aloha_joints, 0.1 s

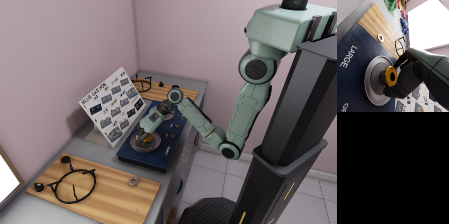R joints -26 -3 129 34 -94 -79, 405 284 105, 42 15 -89, -32 95 1, 43, tips 19 14 148, 20 97 150, 8 54 76, -14 51 67. Torso joints 641. Base. Camera -322 630 865, 66 -44 -61, -54 -84 1
[-0.453, -0.049, 2.253, 0.594, -1.640, -1.376, 0.37, 0.019, 0.014, 0.148, 0.020, 0.097, 0.150, 0.008, 0.054, 0.076, -0.014, 0.051, 0.067, 0.641, 0.000, 0.000, 0.000]

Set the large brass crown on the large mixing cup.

[-0.452, -0.050, 2.250, 0.596, -1.637, -1.378, 0.24, 0.020, 0.022, 0.148, 0.021, 0.088, 0.150, 0.008, 0.053, 0.076, -0.014, 0.051, 0.067, 0.641, 0.000, 0.000, 0.000]
